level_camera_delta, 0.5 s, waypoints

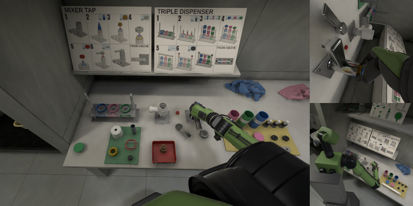R 239 673 483, 24 47 85, -96 0 27, 17, tips 15 25 124, 15 71 125, 7 44 70, -10 40 62. Base. Head -25 53. Camera 787, 0 80 60, 100 0 0

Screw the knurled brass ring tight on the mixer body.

R499499502477536511485t503526492i504474492m500500494r500501495 B500500500
